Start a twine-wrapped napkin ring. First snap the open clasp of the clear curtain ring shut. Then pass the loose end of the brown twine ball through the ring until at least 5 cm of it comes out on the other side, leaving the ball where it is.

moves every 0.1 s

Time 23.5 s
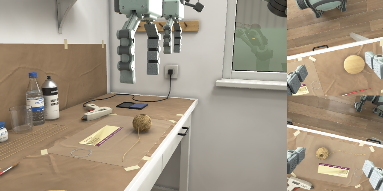C512 R524507460500600500465500406116e605466445 L499515364500600500465500406116e509468280

R500500500500500500460
R504506500500503505460
R509516498499507514460
R514525497498511522500
R517532495497513526500
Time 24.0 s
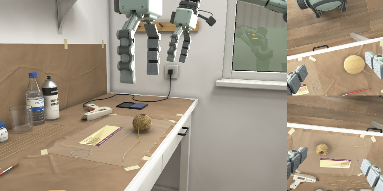C512 R528515459476597500455489411105e621474451 L499515364500600500465500406116e509468280

R514532493495512523464
R510527492495509518500
R508523493495508513500
R508523493495508512500
R504528490494509512500e492599511
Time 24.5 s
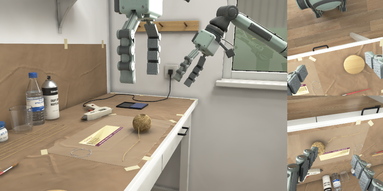C512 R534529455446584499447465423074e640516463 L499515364500600500465500406116e509468280

R499533486492510512500
R495535484490512510500
R480532479489514508500
R466525477488514505500
R469515483490510501500e499469508
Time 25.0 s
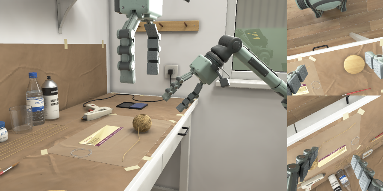C512 R523545444433574499438443446074e634547462 L499515364500600500465500406116e509468280

R478507491494506498500e495465509
R483504495495505497500e487481507
R484503496495506498500e476503504
R483503495495505498500e467519502
R482504495495505497500
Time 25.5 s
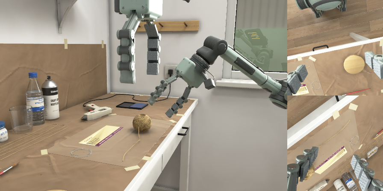C512 R514547441436577499430442458074e624542465 L499515364500600500465500406116e509467280

R473506493494508494500
R464507491492511490500
R457508489491514486500e421505490
R453510488491516483500e422491486
R452512489492517481500e428477483
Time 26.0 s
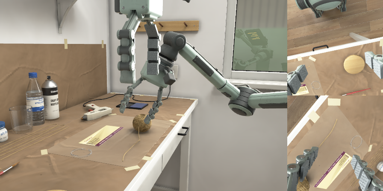C512 R492552435458591498410458486074e587547461 L499515364500600500465500406116e509468280

R452514490494517479500e435466480
R454515492495518480500e441461476
R455516493497518481500e447463470
R458517495498517484500e449472463
R460519496499517489500e454485459
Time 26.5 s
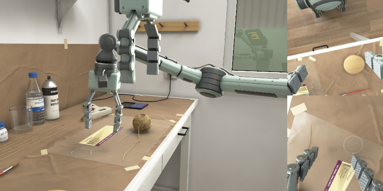C512 R467560431494600500402494519074e553529444 L499515364500600500465500406116e509467280

R462521497499516492500e459489456
R465521497499515495500
R469519498500513499500
R478514499501509501500
R490508501
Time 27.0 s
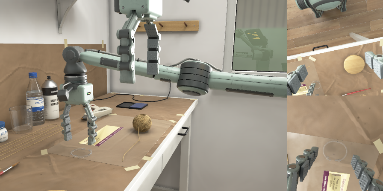C512 R452568429501600500409501541074e535522420 L499515364500600500465500406116e509468280

R497504502500501502500
hold
hold
hold
R500501500
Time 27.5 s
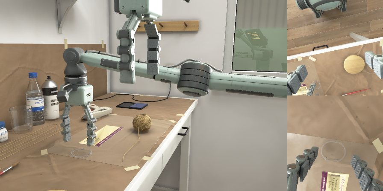C512 R452569429500600500409500541074e535523421 L499515364500600500465500406116e509468280

R500501500
hold
hold
R502511501
R503520501
R502521501
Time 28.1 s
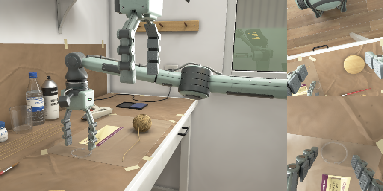C512 R452574429500600500409500541074e536526423 L499515364500600500465500406116e509468280

R501514500
R500507499
hold
hold
R500499500500500500460
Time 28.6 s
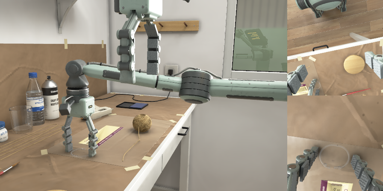C512 R452578429500600500409500541074e537529423 L499515364500600500465500406116e509468280

R500499500500500500460
R500500500500500500460
hold
R500500500500500500460
R500500500500500500490
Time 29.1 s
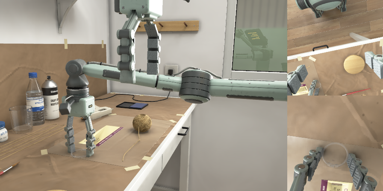C512 R452577429500600500409500541056e536529423 L499515364500600500465500406116e509468280

R500501500500500500490
R500501500500500500490
R500501500500500500490
hold
hold
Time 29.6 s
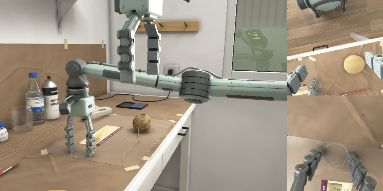C512 R452577429500600500409500541055e536529423 L499515364500600500465500406116e509468280

hold
hold
R511492497500495500500
R523484494500490500500
R536483491499486500500e528508538
R545489488499484499500e533509539
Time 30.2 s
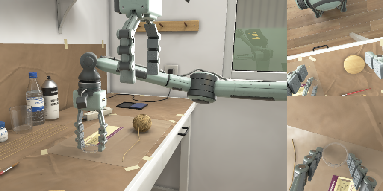C512 R464572426499600501403499525055e544531435 L499515364500600500465500406116e509468280

R549496488500483499500e535501538
R548502488499484498500e536494534
R540505489499486498500e530496525
R529507492499490498500e520502515
R516505495499494498500
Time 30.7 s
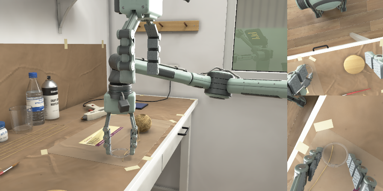C512 R485573421500600500400500501055e561532451 L499515364500600500465500406116e509468280

hold
hold
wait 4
R499499500
hold
hold
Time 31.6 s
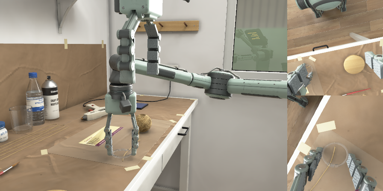C512 R485573420501600500400501500055e561532451 L499515364500600500465500406116e509468280

hold
R502505499
R503509498500501501500
R502509499
R500506500500500500511
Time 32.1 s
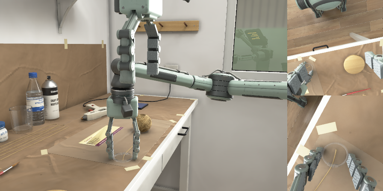C512 R486576420500600500400500501055e563534451 L499515364500600500465500406116e509468280

hold
hold
R500500500
hold
R500494500
